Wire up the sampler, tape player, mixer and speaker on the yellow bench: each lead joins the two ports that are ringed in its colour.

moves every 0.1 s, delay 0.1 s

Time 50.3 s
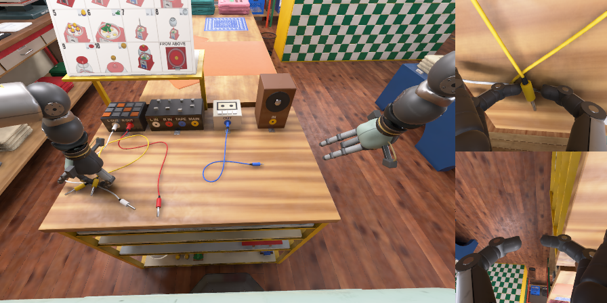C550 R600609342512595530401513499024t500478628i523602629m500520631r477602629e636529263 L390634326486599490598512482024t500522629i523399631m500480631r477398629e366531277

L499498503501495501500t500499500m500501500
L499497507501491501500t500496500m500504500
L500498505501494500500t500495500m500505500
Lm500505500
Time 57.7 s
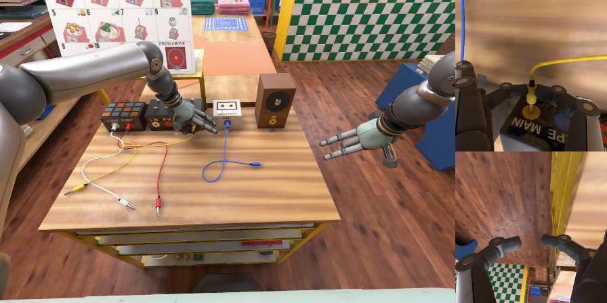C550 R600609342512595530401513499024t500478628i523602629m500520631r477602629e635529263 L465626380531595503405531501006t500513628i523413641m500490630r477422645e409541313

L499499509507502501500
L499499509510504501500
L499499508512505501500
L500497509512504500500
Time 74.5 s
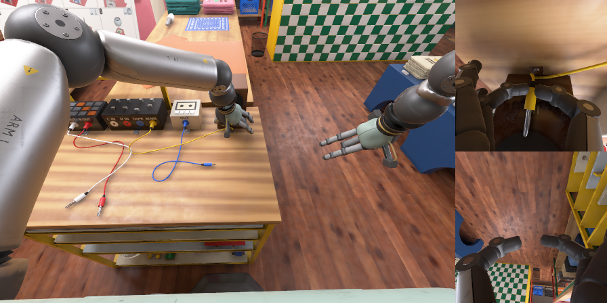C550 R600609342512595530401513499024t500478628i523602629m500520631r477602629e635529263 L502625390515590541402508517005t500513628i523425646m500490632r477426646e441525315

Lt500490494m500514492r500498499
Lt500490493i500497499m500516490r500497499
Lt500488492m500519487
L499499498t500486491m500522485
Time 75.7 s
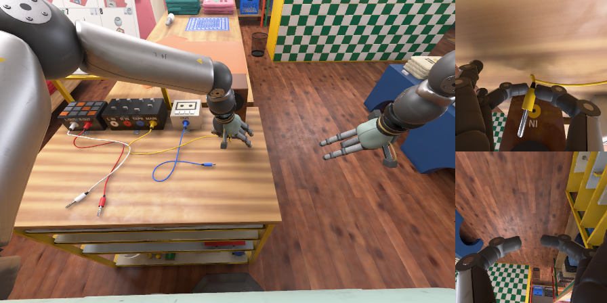C550 R600609342512595530401513499024t500478628i523602629m500520631r477602629e635529263 L500625370510596526403504522007t500514628i523424646m500489632r477424646e437520313

L495503485483506506500t500495497i500499500m500509495
L496504487483506506500t500496498i500499500m500508496
L496504490484506506500t500495497i500499500m500509495r500499500
L497505491484506505500t500494497m500510495e530520503
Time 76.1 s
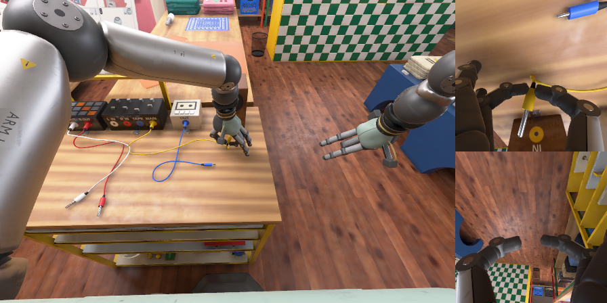C550 R600609342512595530401513499024t500478628i523602629m500520631r477602629e635529263 L498627364502600500405502531007t500514628i523423645m500489632r477423645e447522314

L497508494487505503500m500511494e527525504
L498510496491503502500t500493496m500512493e523521502
L499509498m500511494e516515501
L499509498t500495497m500510495e507514502
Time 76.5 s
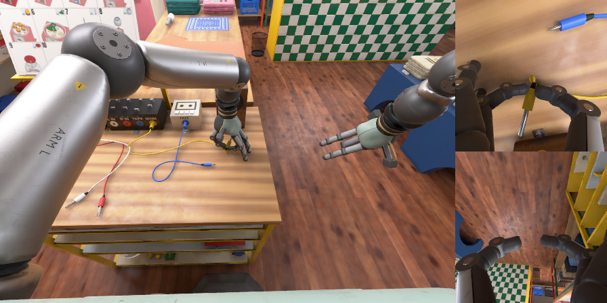C550 R600609342512595530401513499024t500478628i523602629m500520631r477602629e635529263 L497631362498599486406503535006t500514628i523423645m500490632r477422645e455530314

L499507498500500500500t500494497m500511494e505509501
Lt500493496m500512493e506505500
Lt500492496m500513492
hold
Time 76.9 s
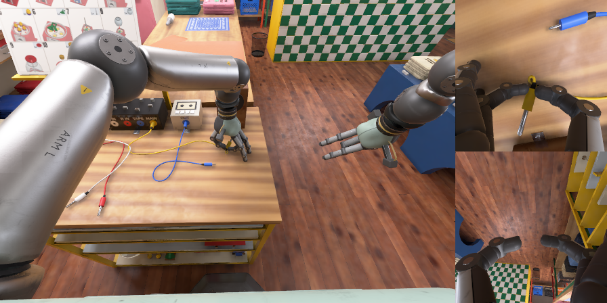C550 R600609342512595530401513499024t500478628i523602629m500520631r477602629e635529263 L497632363499599486407505535006t500514628i523423645m500490632r477420644e454531315

hold
L500502497t500494497m500510495r500501501
L500501497t500498499m500504498r500501500
Lt500501500m500500501r500499500
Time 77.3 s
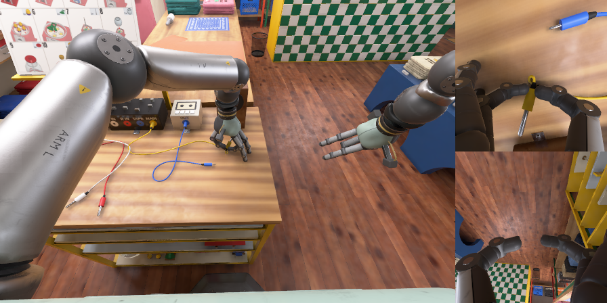C550 R600609342512595530401513499024t500478628i523602629m500520631r477602629e635529263 L497632362499599486407505535007t500514628i523423645m500490632r477421645e454531315

Lm500499500
Lt500501500r500499500
L499500498t500501500m500499499
L499491499502502500500t500503500m500497499
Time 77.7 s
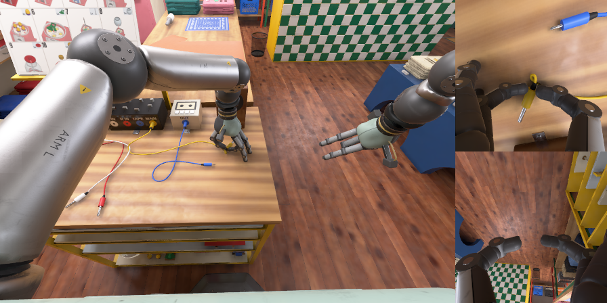C550 R600609342512595530401513499024t500478628i523602629m500520631r477602629e635529263 L497632362499599486407504535009t500515628i523423645m500489632r477419644e454531315

L499483499504504497500t500507500i500492496m500492499r500493496
L498483499507507493500t500507501i500486492m500492500r500487492
L497487500511510490500t500505501i500486492m500494500r500486492
L498491500513511489500t500502501i500487491m500497500r500487491
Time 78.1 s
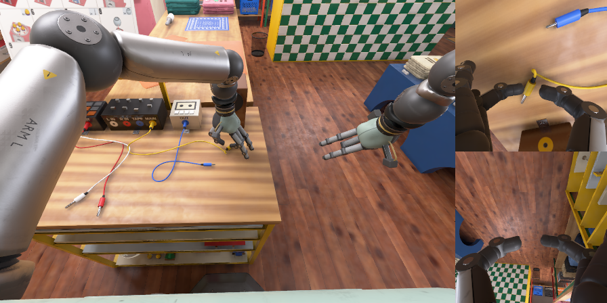C550 R600609342512595530401513499024t500478628i523602629m500520631r477602629e635529263 L497626362507600495411509545022t500521628i523412640m500481631r477409638e441524315

L499492500513511489500i500489492m500499499r500489492
L500494500514511489500i500491494r500492493
L500494500514511490500
L500495499512509492500i500495496
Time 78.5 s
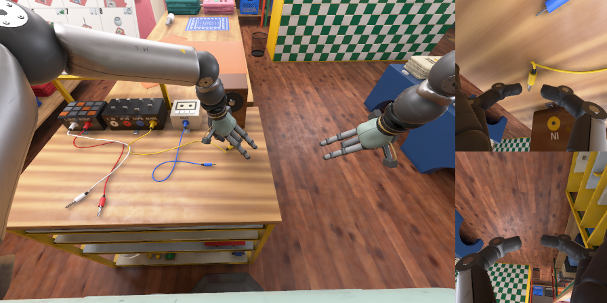C550 R600609342512595530401513499024t500478628i523602629m500520631r477602629e635529263 L498623363524596513422511562024t500522629i523400631m500480631r477399631e424522313

L499496499510507493500i500498498
L499498499506504496500
Li500497497
hold
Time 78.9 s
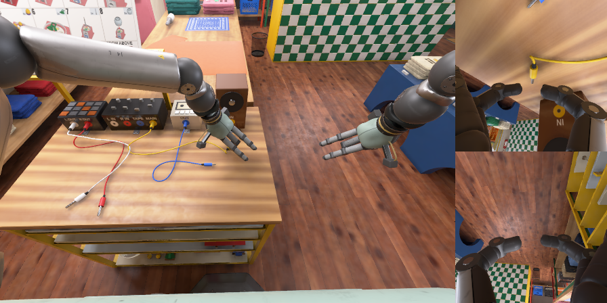C550 R600609342512595530401513499024t500478628i523602629m500520631r477602629e635529263 L498622363531593521427509568024t500522629i523400632m500480630r477398629e418522312

hold
hold
hold
L498500499
L498500499
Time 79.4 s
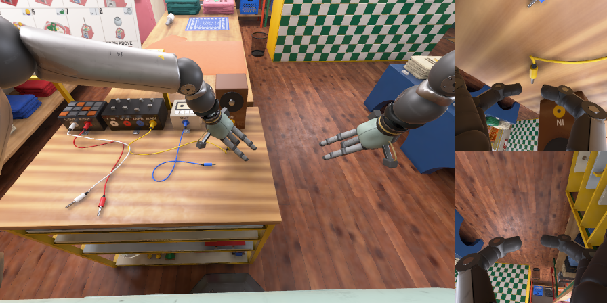C550 R600609342512595530401513499024t500478628i523602629m500520631r477602629e635529263 L498622363531593520427509568024t500522629i523399631m500480630r477398629e418523312

hold
hold
L500502499498505503500
L502506500497510506500
L503511501496513507500
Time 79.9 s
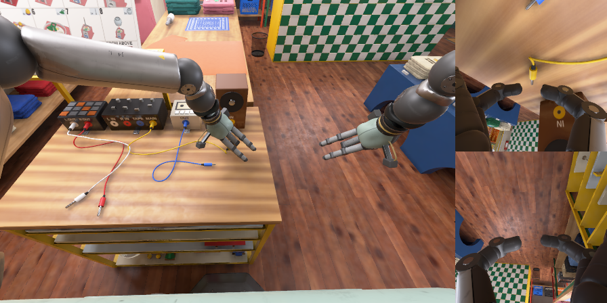C550 R600609342512595530401513499024t500478628i523602629m500520631r477602629e635529263 L498623363529594517430508571024t500522629i523399631m500480630r477398629e422522313

L503514500496514507500
L502515500497509505500
L500515499
L499514499
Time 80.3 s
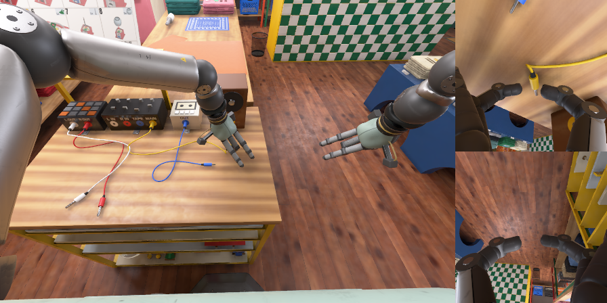C550 R600609342512595530401513499024t500478628i523602629m500520631r477602629e635529263 L499630364522597508442507581024t500522629i523399631m500480630r477398629e429525314

L499512499
L499507499
hold
hold
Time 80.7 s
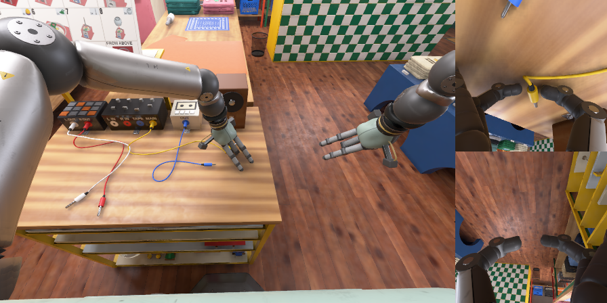C550 R600609342512595530401513499024t500478628i523602629m500520631r477602629e635529263 L499634364522597508441506581024t500522629i523399631m500480630r477398629e430528315

hold
hold
hold
L500499499t500500501
Le503499500
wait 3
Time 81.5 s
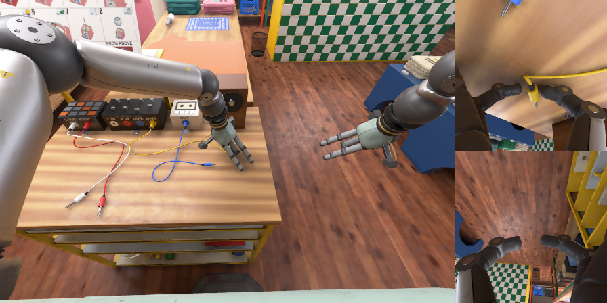C550 R600609342512595530401513499024t500478628i523602629m500520631r477602629e635529263 L499634364522597509441506581024t500522629i523399631m500480630r477398629e430527315

Lt500498500i500498498m500502500
Lt500495500m500505500
hold
Lt500496500m500505500
Lt500497500m500505500
Lt500497500m500505500
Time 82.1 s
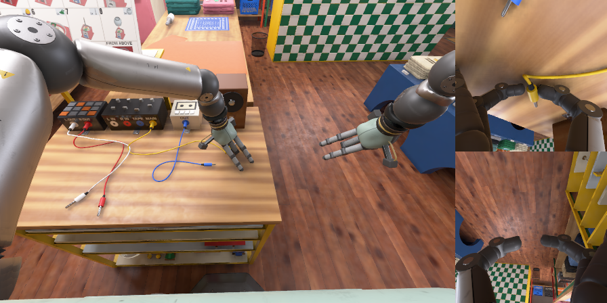C550 R600609342512595530401513499024t500478628i523602629m500520631r477602629e635529263 L499634364522597508441506581014t500517629i523400632m500485630r477398629e430527315

Lt500497500m500505500
Lt500500498m500503498
Lt500497497i500501500m500507495r500504503
Lt500494496i500504503m500511493r500506505
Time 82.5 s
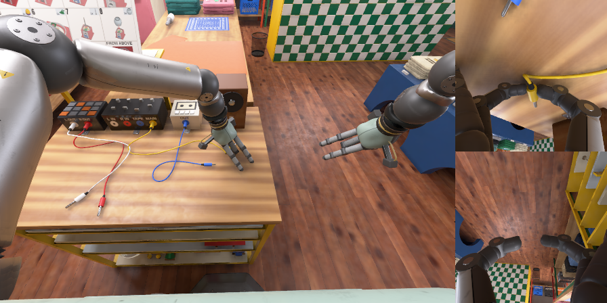C550 R600609342512595530401513499024t500478628i523602629m500520631r477602629e635529263 L499634364522597508441506581011t500517629i523400632m500488631r477398629e430527315

Li500506505r500506505
L499495499t500492497i500505504m500510495r500506505
L499492499i500505504m500510495r500506505
L499489499i500504503r500507505
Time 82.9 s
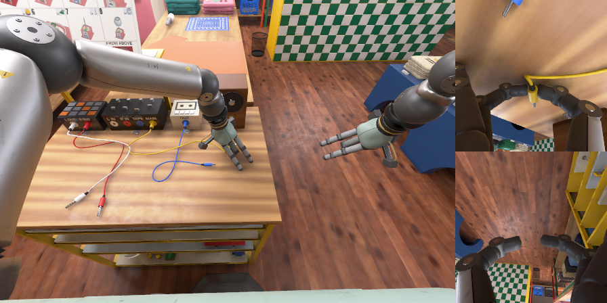C550 R600609342512595530401513499024t500478628i523602629m500520631r477602629e635529263 L499633364522597508441507581009t500516628i523407637m500489629r477405635e430526315

L500487499t500493496i500503502m500511495r500507504
L500486499r500507504
L499487499r500507504
L498492499i500501501m500511494r500507504
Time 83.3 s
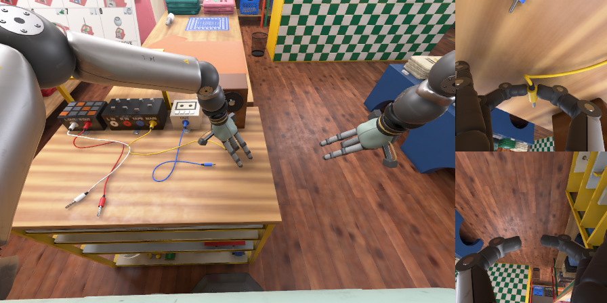C550 R600609342512595530401513499024t500478628i523602629m500520631r477602629e635529263 L499628364522597508441507581008t500515628i523411640m500489630r477413640e429523314

Li500502501r500507504
Li500501501r500506503
L500499499
L500498499t500491495i500497498m500514492r500501500
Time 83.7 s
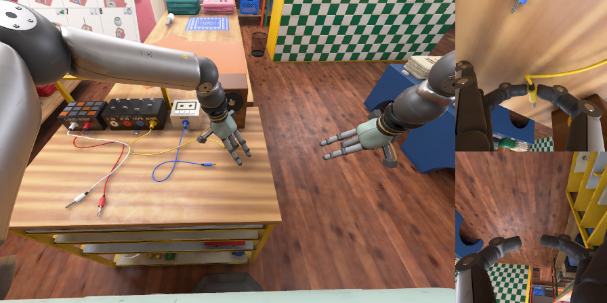C550 R600609342512595530401513499024t500478628i523602629m500520631r477602629e635529263 L499627364522597508441507581008t500515628i523414642m500489630r477420644e429523314

L500492499501495499500t500485491i500496497m500523484r500498499
L501486499502488499500t500482487m500527478r500499499
L502487500503481499500i500497498m500527478e498495498
L503491501504475498500t500481487i500497498m500528478r500502501e499498499
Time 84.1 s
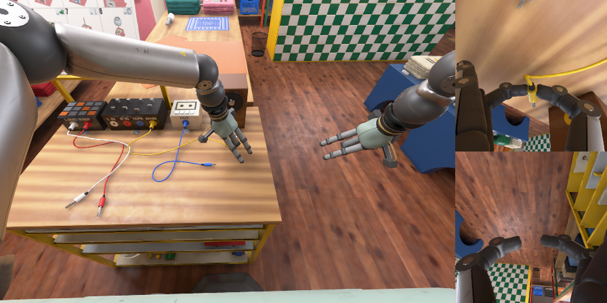C550 R600609342512595530401513499024t500478628i523602629m500520631r477602629e635529263 L500623364522597513432506573007t500514628i523414642m500490629r477420644e428521313

L504496503503472496500t500482488m500528479e499504501
L504501505503471494500e500509503
L504504508502473493500
L503506511502475494500
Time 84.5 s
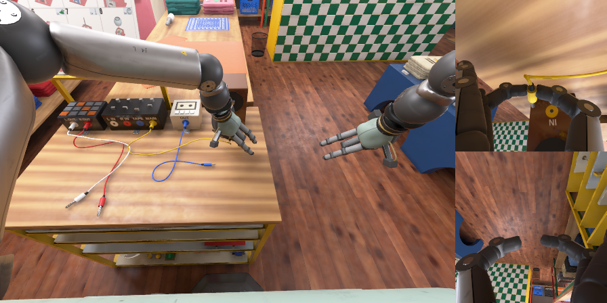C550 R600609342512595530401513499024t500478628i523602629m500520631r477602629e635529263 L502622366520594527408509539007t500514628i523414642m500490629r477422645e427524314

L502508512502481495500
L502507512502488496500
L500505509501493497500
L499503506
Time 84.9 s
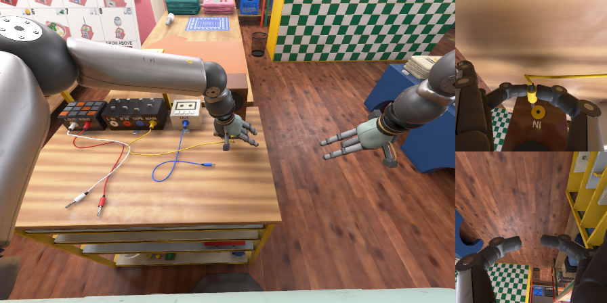C550 R600609342512595530401513499024t500478628i523602629m500520631r477602629e635529263 L503625372519592534402515514007t500514628i523414642m500490629r477422645e429529315

L499501502500499500500
hold
hold
hold
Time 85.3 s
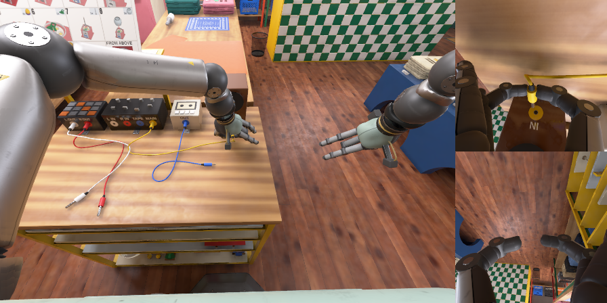C550 R600609342512595530401513499024t500478628i523602629m500520631r477602629e635529263 L503626373519592534402515513007t500514628i523414642m500490629r477422645e429529316

L498500507501498499500
L497500514501497499500
L498500515
L499500514
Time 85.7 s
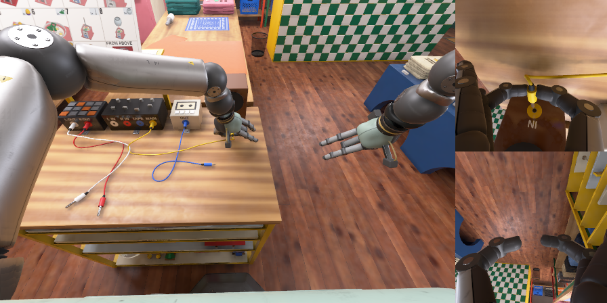C550 R600609342512595530401513499024t500478628i523602629m500520631r477602629e635529263 L502626377518592535402516510007t500514628i523414642m500490629r477422645e431531316

L499499512
L498499511
L498499510e509501501
L499499510501500500500
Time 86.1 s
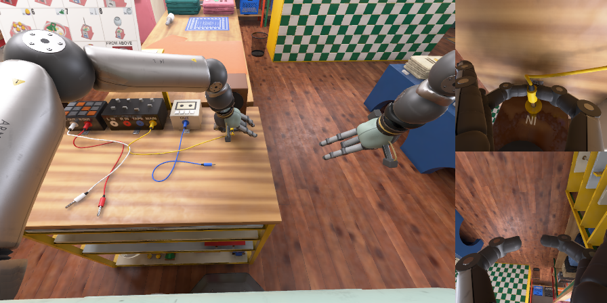C550 R600609342512595530401513499024t500478628i523602629m500520631r477602629e635529263 L502627383518592535402516510007t500514628i523413642m500490629r477422645e433531316

L499498510505503500500
L499499509509506500500
L499497510510506500500
L500497511509506501500
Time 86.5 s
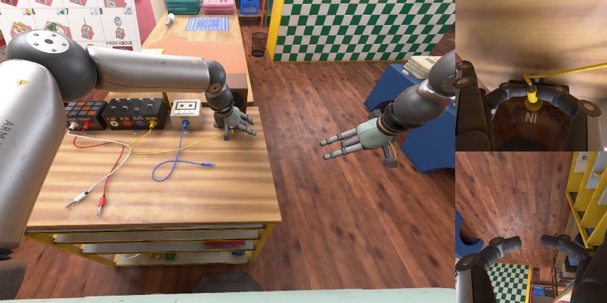C550 R600609342512595530401513499024t500478628i523602629m500520631r477602629e635529264 L502627386520589541402514517007t500514628i523413642m500490629r477422645e432532317

L500497513
L500496513
L500497512502501499500
hold
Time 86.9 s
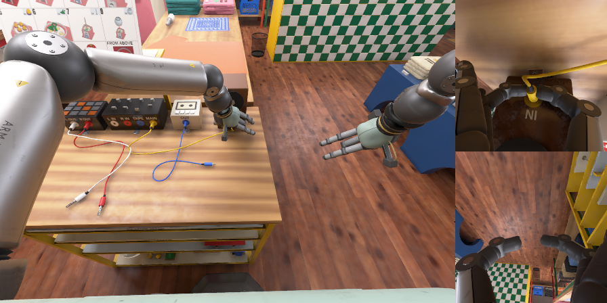C550 R600609342512594530401513499024t500478628i523602629m500520631r477602629e635529264 L502627389520587544403512521007t500514628i523413642m500489629r477422645e432532317

hold
hold
L501497505t500486492i500499499m500523485
L501497500t500495497i500499500m500509496
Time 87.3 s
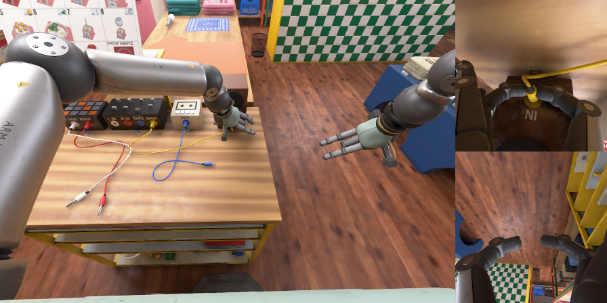C550 R600609342512595530401513499024t500478628i523602629m500520631r477602629e635529264 L502627390521587545403512522007t500514627i523413641m500489629r477422645e431532317

L500498499t500500499m500501501
L500498499t500500499i500499499m500500501
Lt500501500m500500499
L500498497m500500499
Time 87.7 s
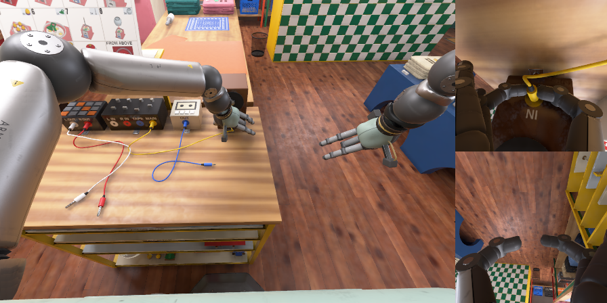C550 R600609342512595530401513499024t500478628i523602629m500520631r477602629e635529263 L502627388521586546403512522010t500516628i523414642m500488631r477422645e430532316

L500495490t500502500i500498499m500498499r500498499
L500490482500501501500t500506501i500494496m500492500r500491495e496489497
L499483478499504502500t500507501i500489493m500492500r500484491e496482495
L496478478499507505500t500507501i500490493m500494501r500483490e496480494
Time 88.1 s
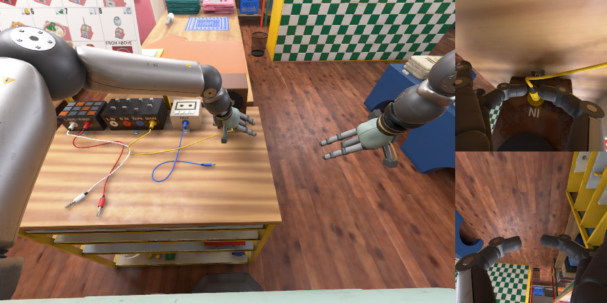C550 R600609342512595530401513499024t500478628i523602629m500520631r477602629e635529263 L502624383521587545403512523018t500520628i523411640m500484630r477418643e428527315

L491479476498515509500t500502501i500491493r500485490e496478493
L487482473496524513500t500499500r500490492
L482487471497528515500i500495496r500494495
L481491471499530515500r500496497
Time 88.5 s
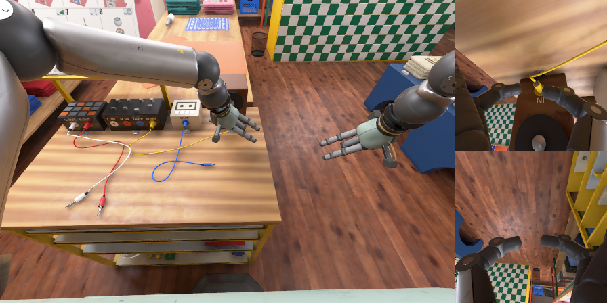C550 R600609342512595530401513499024t500478628i523602629m500520631r477602629e635529263 L498616372519591536413498549025t500523629i523401632m500480631r477401632e425516311

L480495471500531514500
L480497472500532513500i500498498r500499499e492481489
L480500473499533511500e493483489
L481502474497533510500i500498498
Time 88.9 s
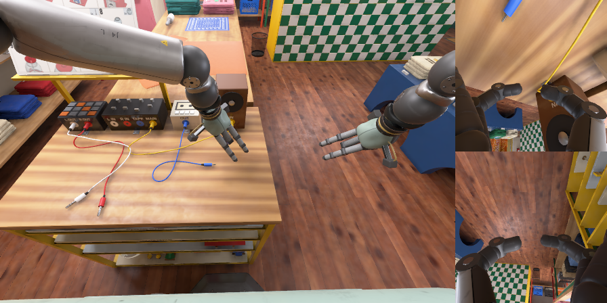C550 R600609342512595530401513499024t500478628i523602629m500520631r477602629e635529263 L490614360515595528448484584024t500522629i523399631m500480631r477398630e421508306

L482505477493531508500i500497497e490500497
L482507478490531507500e489508502
L484510481488529504500e495510504
L487512484487526503500e498514507
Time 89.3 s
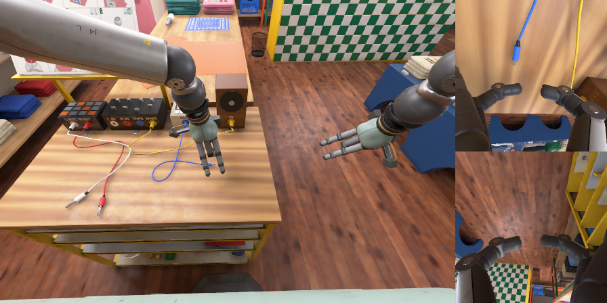C550 R600609342512595530401513499024t500478628i523602629m500520631r477602629e635529263 L482617350514599510494490599024t500522629i523400631m500480631r477398629e416509305

L491514488490521501500e502516509
L495513493493514500500
L497507497496507500500
L499502499
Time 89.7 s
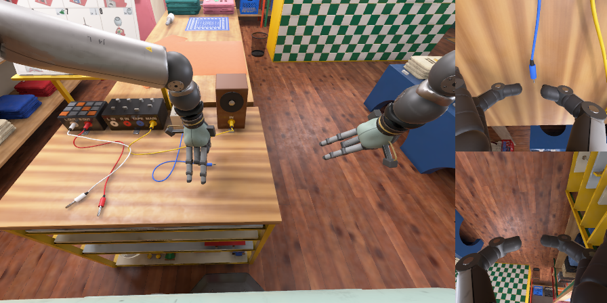C550 R600609342512595530401513499024t500478628i523602629m500520631r477602629e635529263 L479623345513599493522504598024t500522629i523400631m500480631r477398629e417513308

hold
hold
L497510499
L496521500e498519508
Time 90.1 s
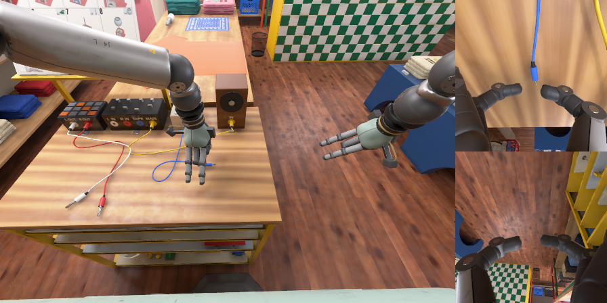C550 R600609342512595530401513499024t500478628i523602629m500520631r477602629e635529263 L479623345513599492522505597024t500522629i523400631m500480631r477398629e417514308

L497522500e496524509
L499517500
L499514499
L500511498
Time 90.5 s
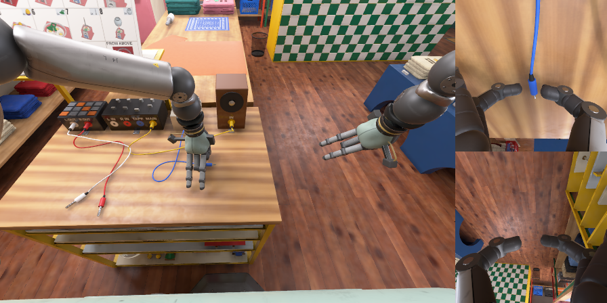C550 R600609342512595530401513499024t500478628i523602629m500520631r477602629e635529263 L478633345512599492522505597024t500522629i523400631m500480631r477398629e417522311

L500507498
hold
hold
Lt500500501i500498498m500502500
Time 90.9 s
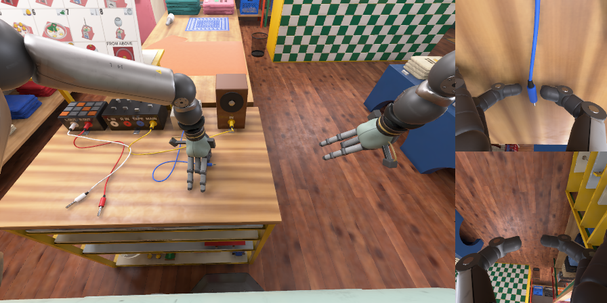C550 R600609342512595530401513499024t500478628i523602629m500520631r477602629e635529263 L478635346512599493522504598023t500521628i523400631m500480630r477398629e417523312

Lt500496501m500505500
hold
Lm500505500
Lt500497501m500505500
Lm500505500
